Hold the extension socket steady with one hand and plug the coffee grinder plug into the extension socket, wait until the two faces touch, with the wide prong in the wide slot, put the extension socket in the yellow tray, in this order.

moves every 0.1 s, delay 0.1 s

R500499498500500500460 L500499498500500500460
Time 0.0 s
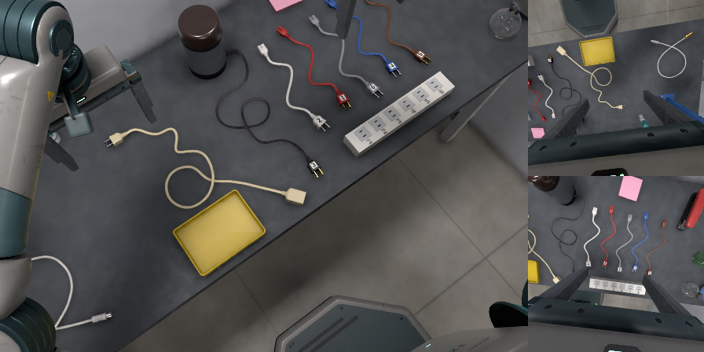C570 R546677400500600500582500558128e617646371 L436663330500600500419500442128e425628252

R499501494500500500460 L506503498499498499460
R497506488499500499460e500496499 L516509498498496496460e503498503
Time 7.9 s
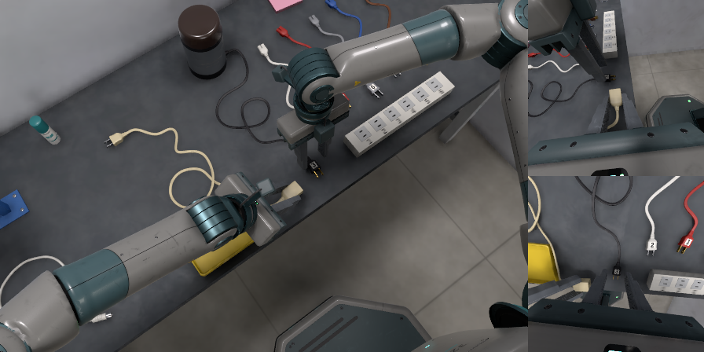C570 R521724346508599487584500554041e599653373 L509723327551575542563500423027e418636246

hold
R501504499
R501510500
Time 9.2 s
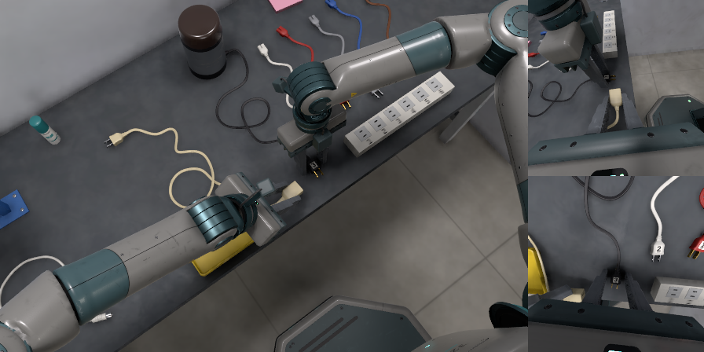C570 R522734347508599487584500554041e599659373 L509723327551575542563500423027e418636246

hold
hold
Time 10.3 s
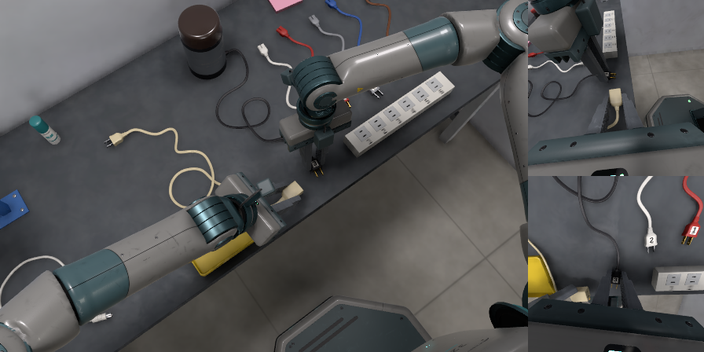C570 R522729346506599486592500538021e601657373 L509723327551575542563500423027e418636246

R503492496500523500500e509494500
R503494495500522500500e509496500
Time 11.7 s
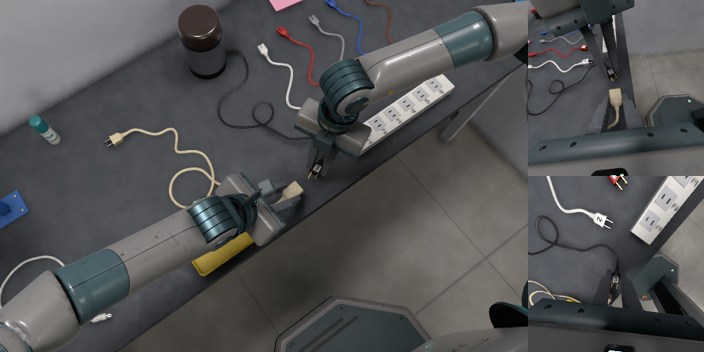C570 R524724341492599487585500448021e610651373 L509723327551575542563500423027e418636246

R498498493500521501500
R498498493500519501500
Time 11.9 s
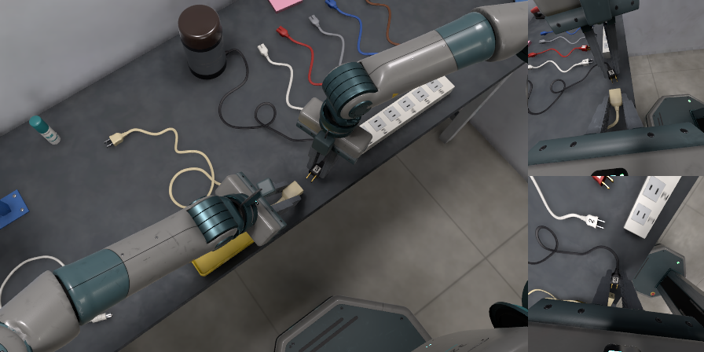C570 R524724341491599488577500436021e611650373 L509723327551575542563500423027e418636246

R496498492500515500500
R495498492500512500500
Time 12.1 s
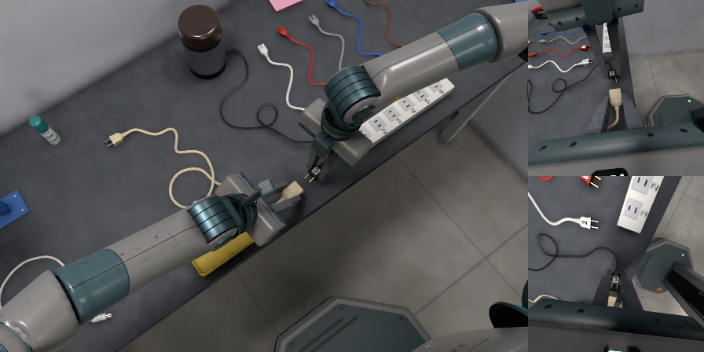C570 R523724340489599489570500428021e611650373 L509723327551575542563500423027e418636246

R494499493
R495499494
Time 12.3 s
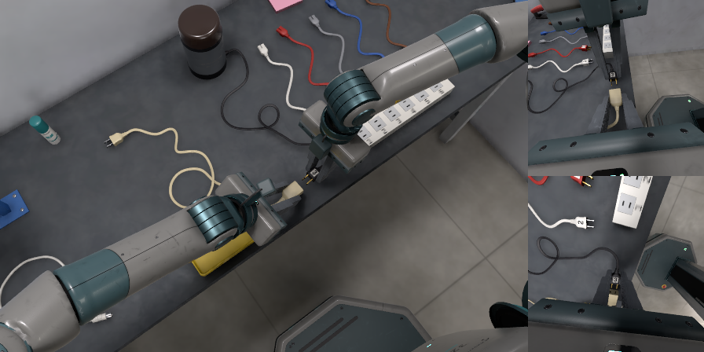C570 R522724338488599490565500424021e610649372 L509723327551575542563500423027e418636246

hold
hold
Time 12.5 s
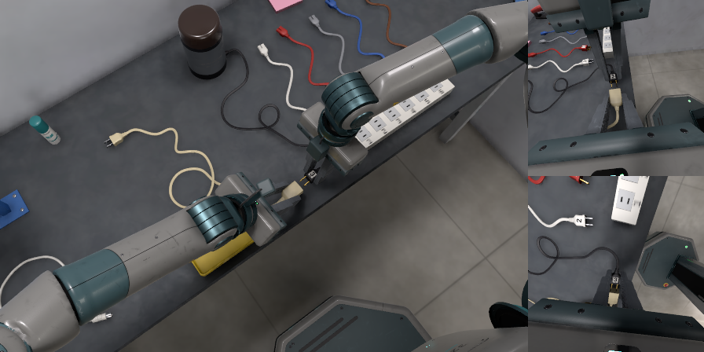C570 R521724337488599490564500423021e609649372 L509723327551575542563500423027e418636246

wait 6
R499500498500501499500
R498500497501502498500
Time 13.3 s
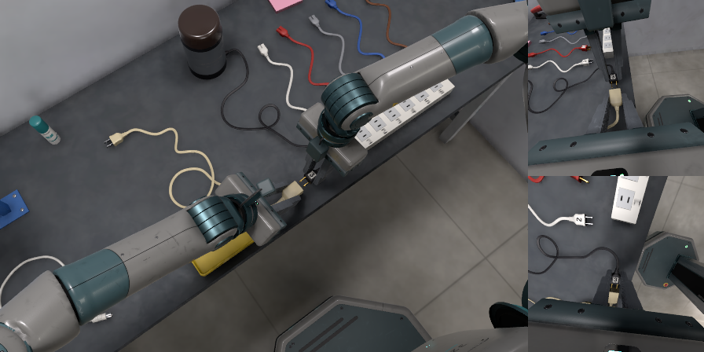C570 R521724337488599490564500423021e609649372 L509723327551575542563500423027e418636246

R497500496
R496499495
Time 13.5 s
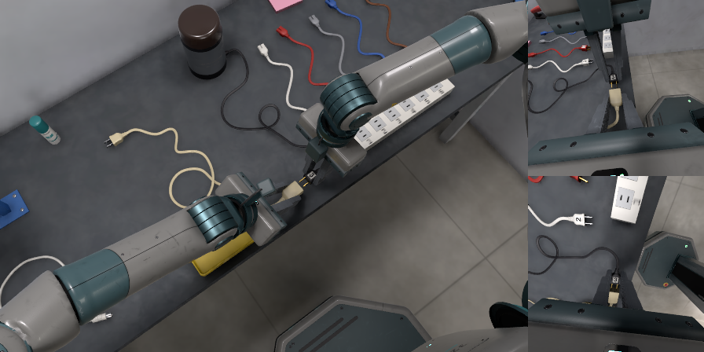C570 R521724337489599490563500422021e608649372 L509723327551575542563500423027e418636246

R496499495
R496499495
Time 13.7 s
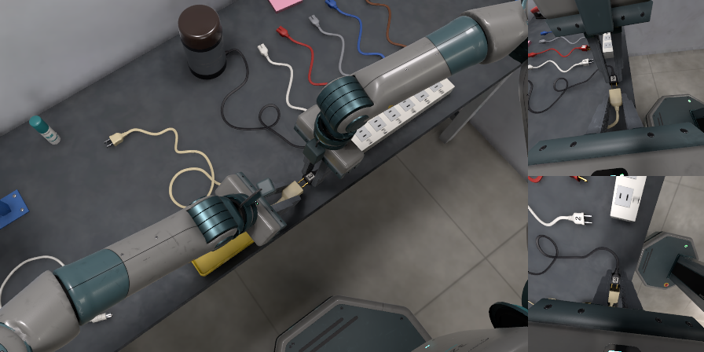C570 R520724336490599491562500422021e606649372 L509723327551575542563500423027e418636246

R495499495
R495499495
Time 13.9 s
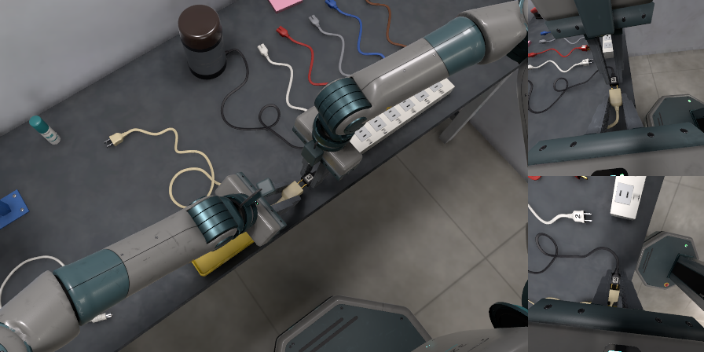C570 R520724336490599491562500422021e605648372 L509723327551575542563500423027e418636246

R496499495e495498500
Re497498500 L502499499
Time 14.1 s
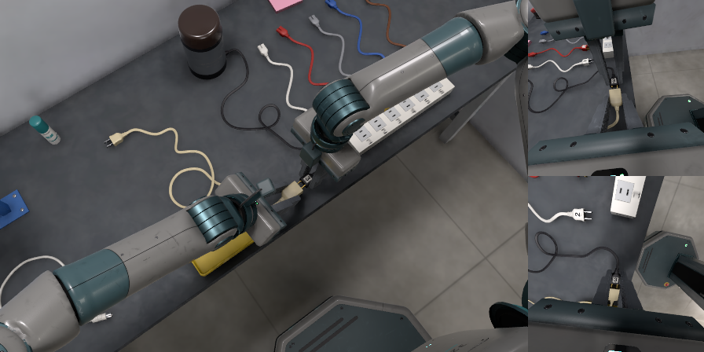C570 R519724335490599491562499422021e604648372 L509723327551576542563500423027e418636246

hold
hold
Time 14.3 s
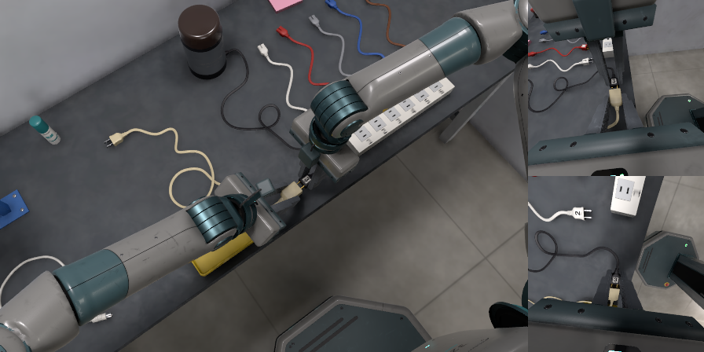C570 R519724335490599492562500422021e603648372 L508723327550576541563500423027e418636246

hold
R496499496498500502500
R493498494497499504500
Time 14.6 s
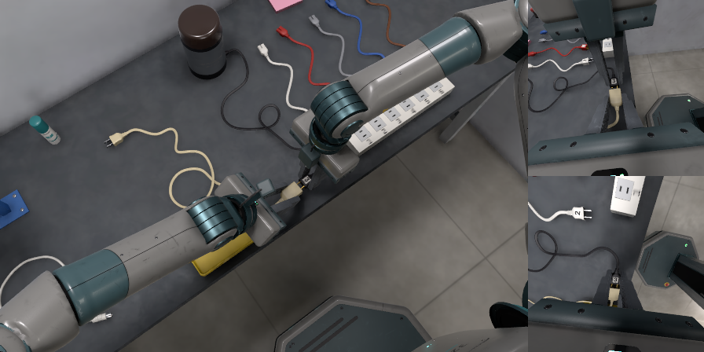C570 R519724335490599492562500422021e603647372 L508723327550576541563500423027e418636246

R491498494497493504500
R491498495498489503500
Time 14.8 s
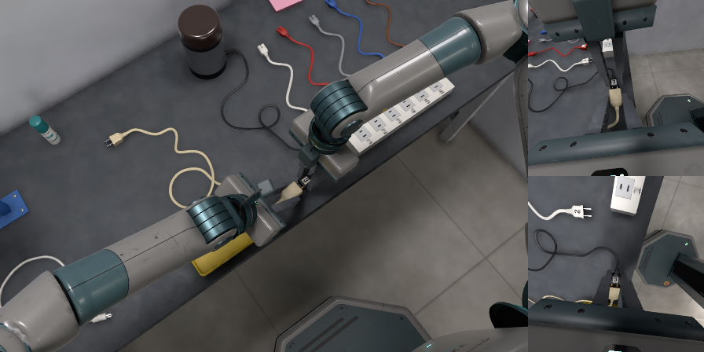C570 R518724334489599490562499422021e603648372 L509723327550576542563500423027e418636246

R493498495499495502500
R496498493499506502500
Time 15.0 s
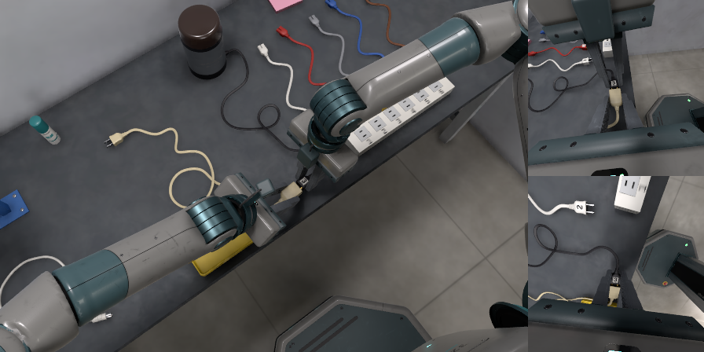C570 R517724334489599489567499425021e603649372 L508723327550576541564500423027e418636246

R498498492499515502500
R499498492499517502500
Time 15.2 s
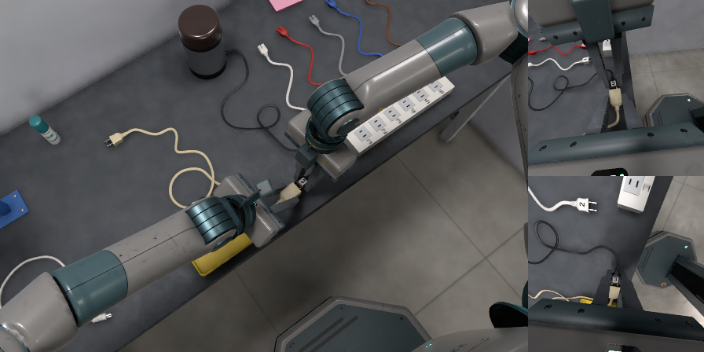C570 R516724334489599489566499425021e602649372 L508723327550576541564500423028e418636246

R497498494499507502500
R495498497499494502500e498501500
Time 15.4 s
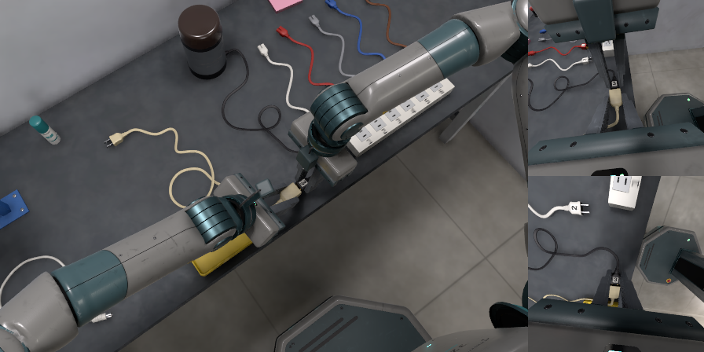C570 R517724333488599491558500419021e603649372 L508723326550576541563500422028e418636246

R493498499499485502500e496502500
R493498500499483502500
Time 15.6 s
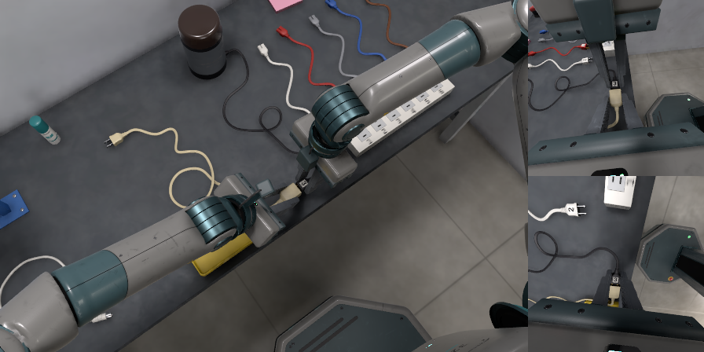C570 R517724333487599491558500419021e603649372 L508723327550576541563500423028e418636246

R495497498499493501500
R498498495499505501500
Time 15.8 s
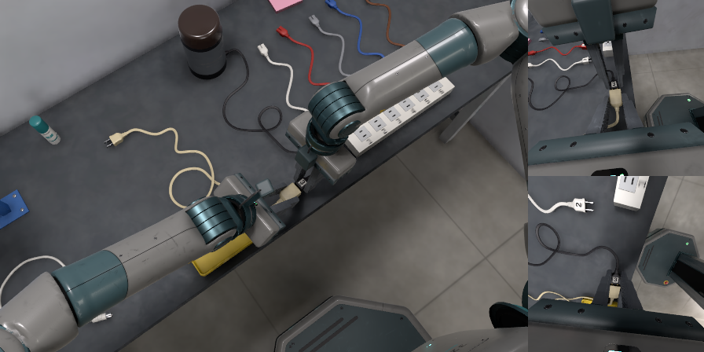C570 R516724333488599489566499425021e602648372 L508723327550576541564500423028e418636246

R500498493499514501500
R500498492499517502500
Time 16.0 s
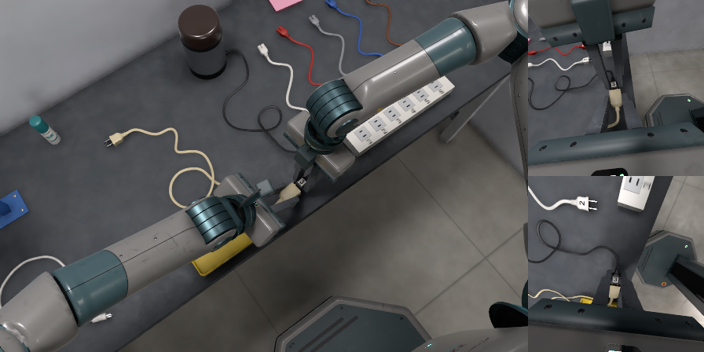C570 R516724333489599489566499425021e602648372 L508723327550576541564500423028e418636246

R498498495499507502500
R496498498499495502500
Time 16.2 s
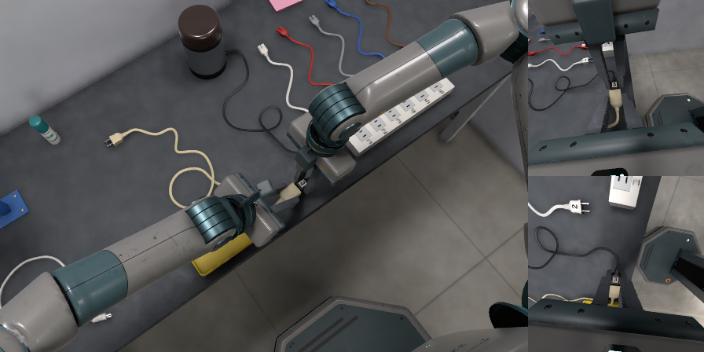C570 R517724333488599490559499419021e602648372 L508723327550576541563500422028e418636246

R494498500499485502500
R493498500499483502500
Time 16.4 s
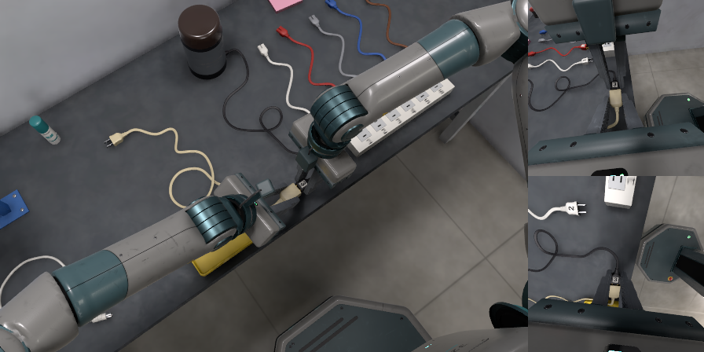C570 R516724333488599490559499419021e602648372 L508723327550576541563500423028e418636246

R495498497499493502500
R498498495499505501500e500498500
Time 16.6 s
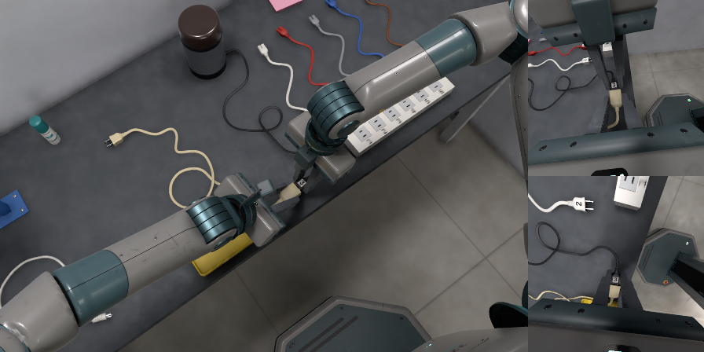C570 R516724333488599489566499425021e602649372 L508723327550576541564500423028e418636246

R500498493499515501500
R500497493499517501500
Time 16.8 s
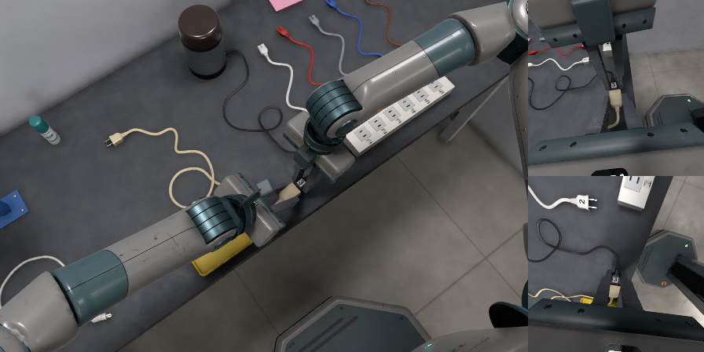C570 R516724333488599489566499425021e602649372 L508723327550576541564500423028e418636246

R498498495499507502500
R496498498499494502500
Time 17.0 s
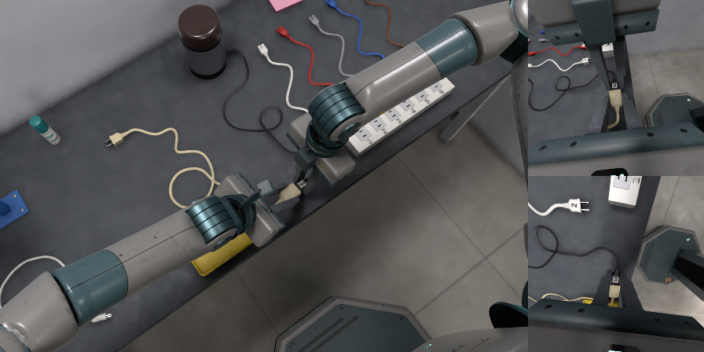C570 R516724332488599490558499419021e602648372 L508723327550576541563500422028e418636246

R494498500499485502500
R494498500500483501500
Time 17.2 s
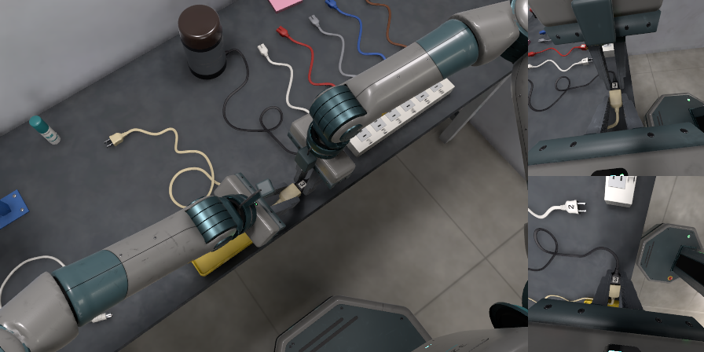C570 R516724332487599490559499419021e602648372 L508723327550576541563500422028e418636246

R496498498500493501500
R498498495500505501500
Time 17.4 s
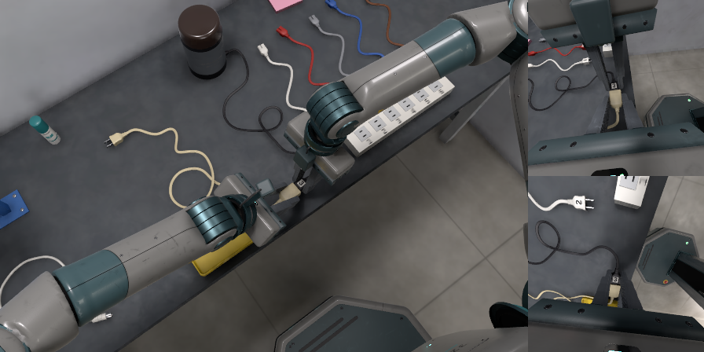C570 R515724333489599489566499425021e601649372 L508723327550576542564500423028e418636246

R500498493499515502500
R500498493499517502500e502496499
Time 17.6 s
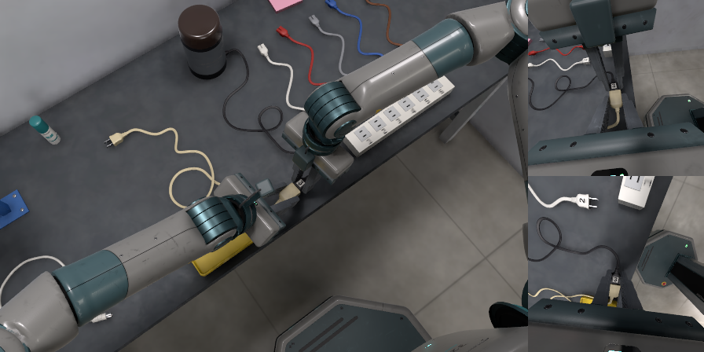C570 R515724333489599489566499425021e601649372 L508723327550576542564500423028e418636246

R499498495499507502500
R496498498499495501500
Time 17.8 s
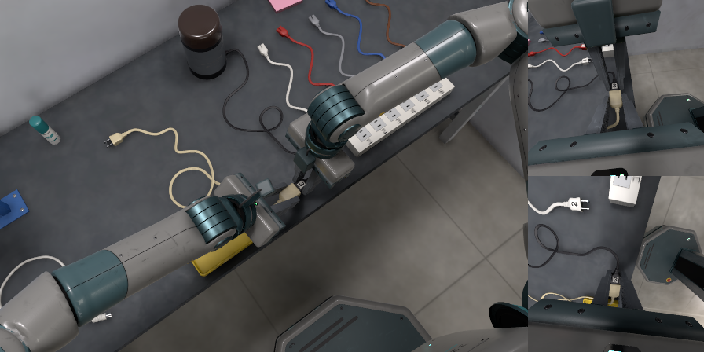C570 R516724332487599490558500419021e602648372 L508723327550576541563500422028e418636246

R494498500499485501500
R494498500499483501500
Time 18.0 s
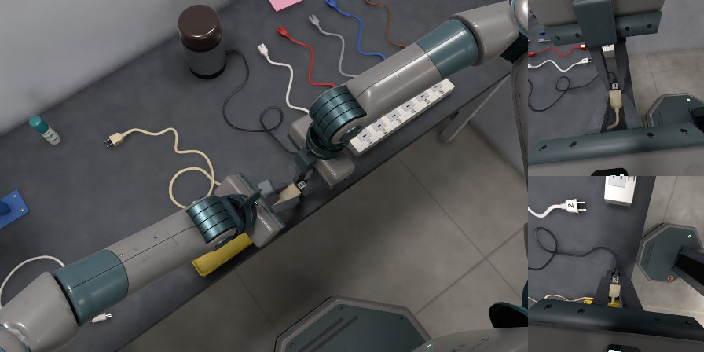C570 R516724332487599490559500419021e601647372 L508723327550576541563500422028e418636246

R496498498499493502500
R499498496500505502500
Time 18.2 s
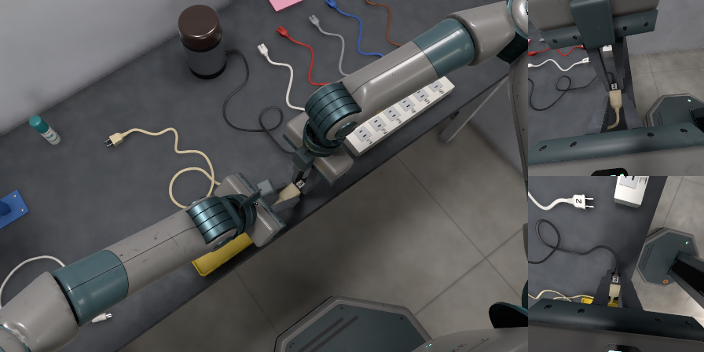C570 R515724333489599489566499425021e601648372 L508723327550576542564500423028e418636246

R500498493500514501500
R500498493499516501500
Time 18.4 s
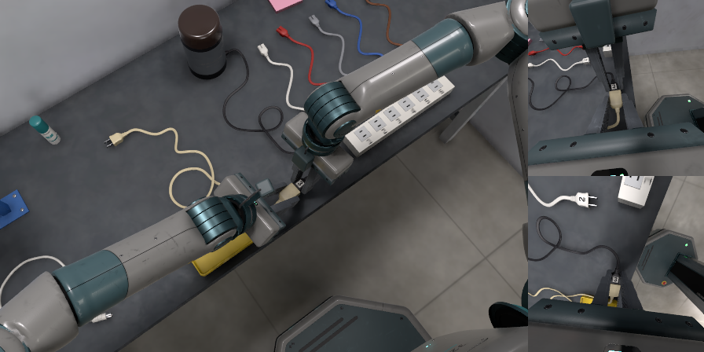C570 R515724332488599489566499425021e601649372 L508723327550576542564500423028e418636246

R498498495499507501500
R496498498499495501500
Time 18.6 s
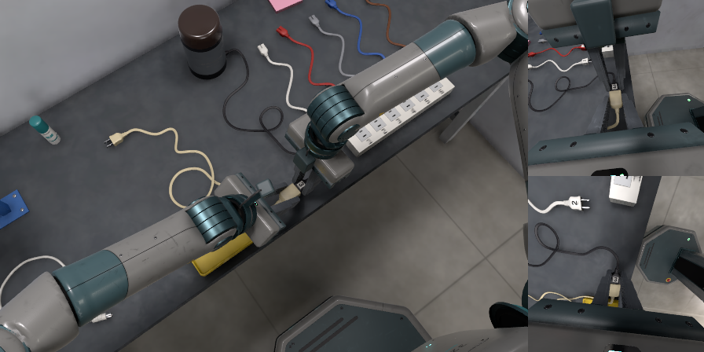C570 R515724332487599490559499419021e601648372 L508723327551576541563500422028e418636246

R494498501500486501500e497502501
R494498500500483502500e495502500
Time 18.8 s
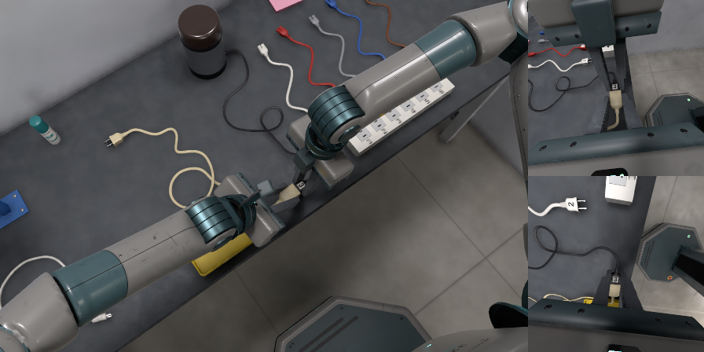C570 R515724332488599490559499419021e601648372 L508723327550576541563500422028e418636246

R496498498500493502500
R499498495499504501500
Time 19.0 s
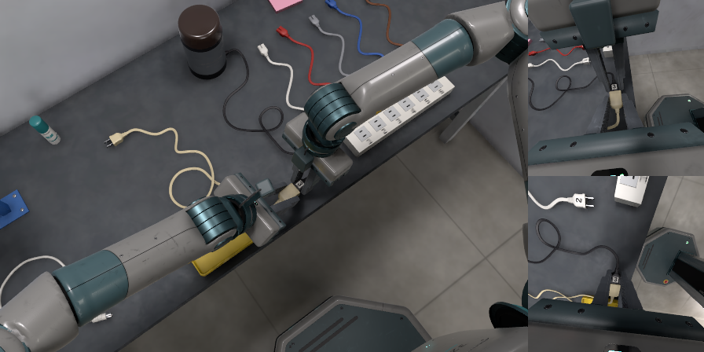C570 R515724332488599489566499425021e600648372 L508723327550576542564500423028e418636246

R500498495499508501500
hold
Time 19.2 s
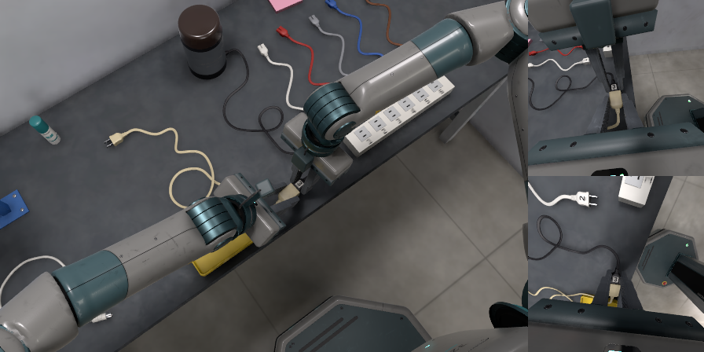C570 R515724332488599489566499425021e600648372 L508723327550576542564500423028e418636246

hold
hold
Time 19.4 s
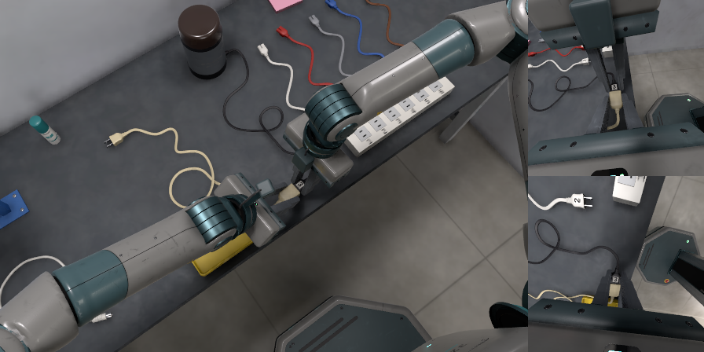C570 R515724332488599489563499422021e601648372 L508723327550576541563500422028e418636246

hold
R500498499500500501500
R502498500500500500500
R503498501
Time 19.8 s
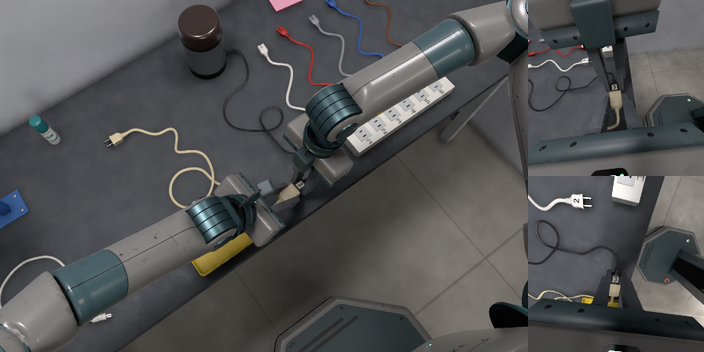C570 R515724332488599489563499422021e601648372 L508723327550576541563500422027e418636246

R504499502501500499500
hold
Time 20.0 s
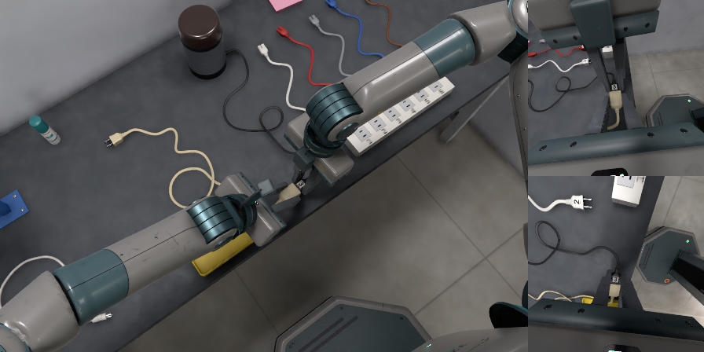C570 R515724332488599489563499422021e601648372 L509723327551576542563500423027e418636246

hold
hold
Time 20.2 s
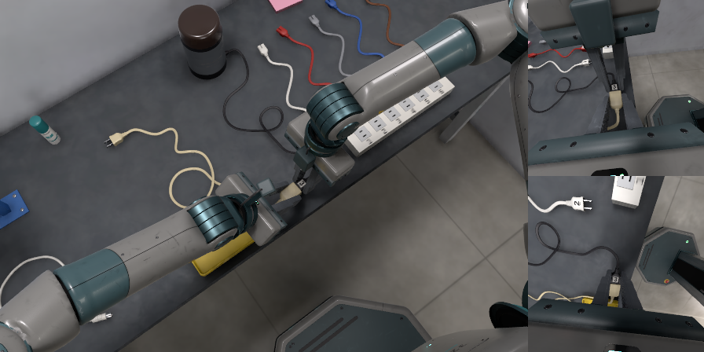C570 R516724333488599490563499422021e601648372 L509723327551575542563500423027e418636246

R501499500500500500523
hold
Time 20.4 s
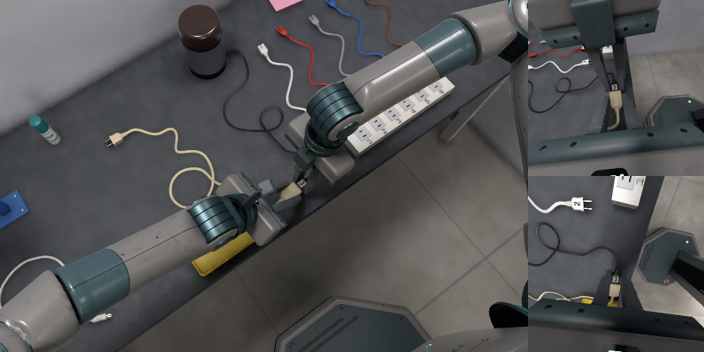C570 R516724333489599490563499422021e601648372 L509723327551575542563500423027e418637247

hold
hold
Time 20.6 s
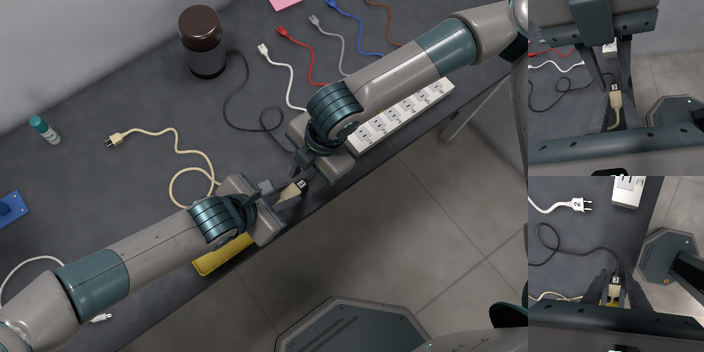C570 R516724333489599489563499422044e601648372 L509723327551575542563500423027e418636247

R501498499
R503489501
R506478503
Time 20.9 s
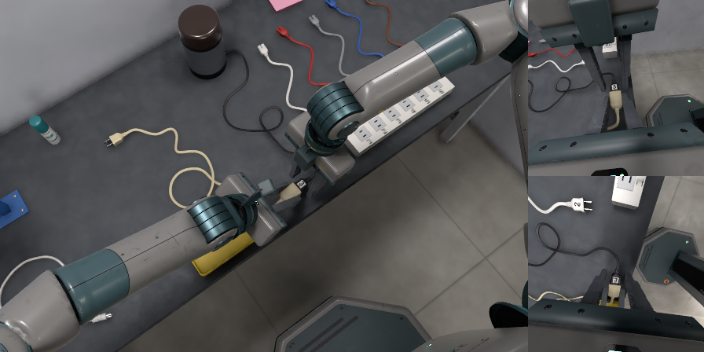C570 R516724333489599489563499422044e602648372 L509723327551575542563500423027e418636246

R511465508
R518457513e524480496 L500499498
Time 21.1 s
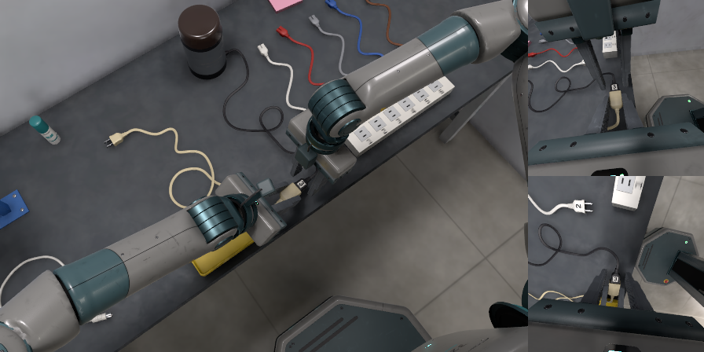C570 R517721333488599490563499422044e603646372 L509723327551575542563500423027e418636246

R523454519e531479495 L494496495
R528456522 L485493491
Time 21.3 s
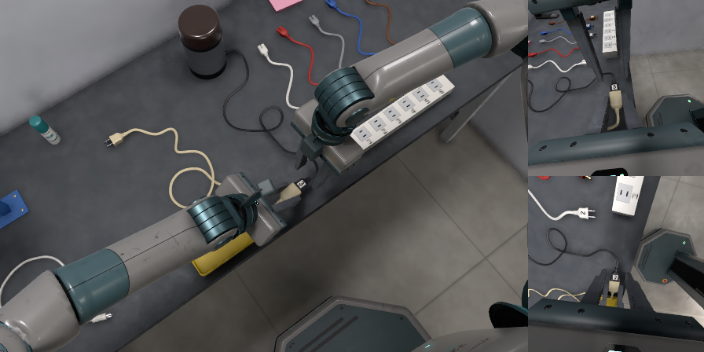C570 R519715335488599490563499422044e606643371 L509723327551575542563500423027e418636246

R529462522 L472491484
R528468521 L461492478501500499500
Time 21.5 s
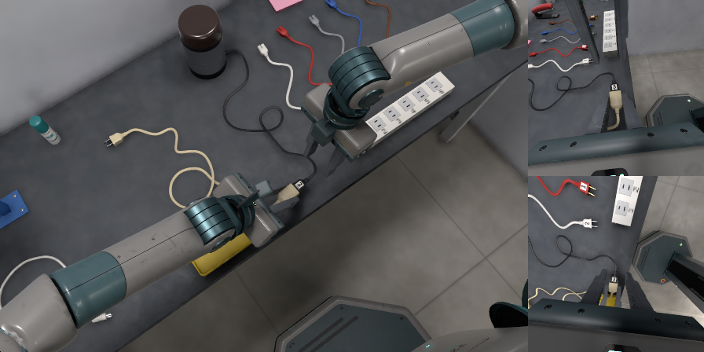C570 R524707339488599490563499422044e613640370 L507722326551575542563500423027e417636244

R524475518 L454495474
R519482514 L452499473e476522444
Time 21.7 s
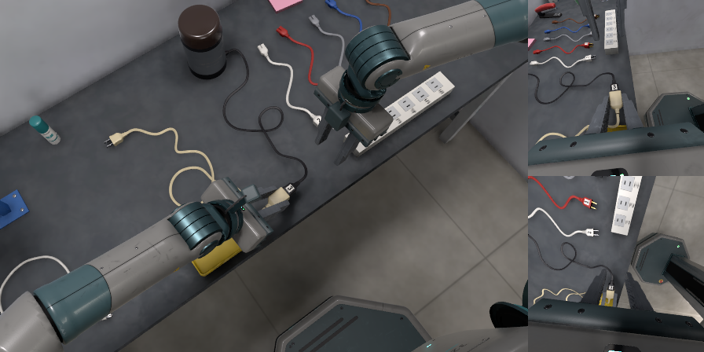C570 R528701343488599489563499422044e619638369 L501721323551575542563500423027e413638237

R512489508 L452502473500500499500e480523446
R506495504 L452506474500500499500e483524447
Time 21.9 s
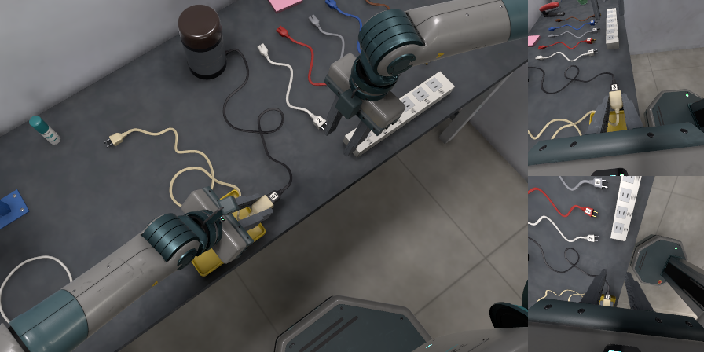C570 R532698346488599489563499422044e623638369 L493720319551574543563500423027e409641227

L453510474
L455515476
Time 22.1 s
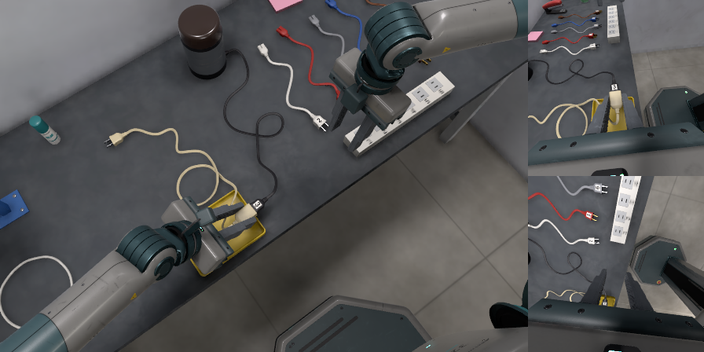C570 R533696347488599489563499422044e625638368 L484721314552574543563500423027e406645217

L464518481501500500500
L475519486
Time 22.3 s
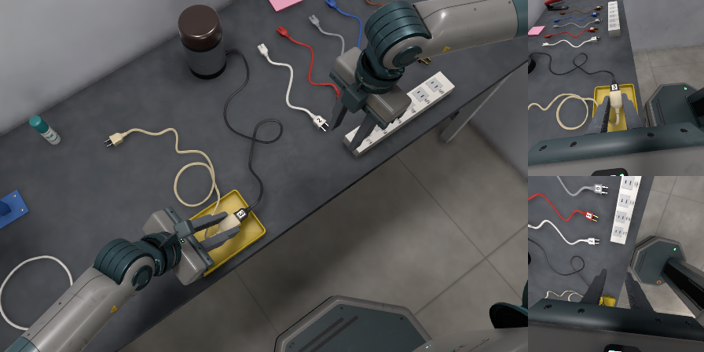C570 R533696347488599489563499422044e625638369 L476723310552574543563500423027e404650209

L486518492
L493514496
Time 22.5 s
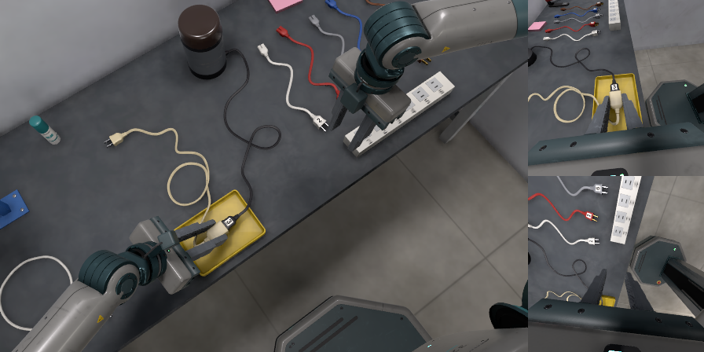C570 R533696347489599490563499422044e625638369 L471727308553573543563500423027e403654204

L498509498
hold
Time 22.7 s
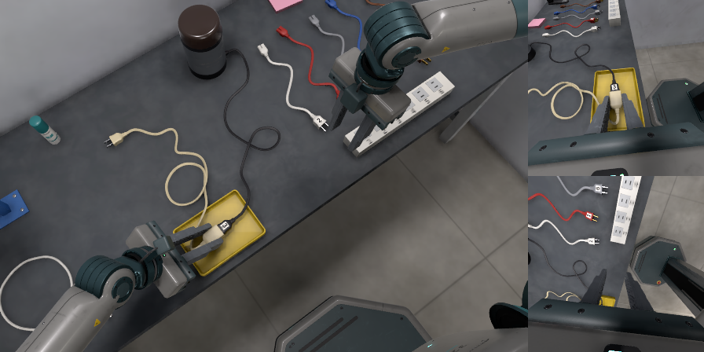C570 R533696347489599490563499422044e625638368 L469730307552573543563500423027e402656203

hold
L501500499
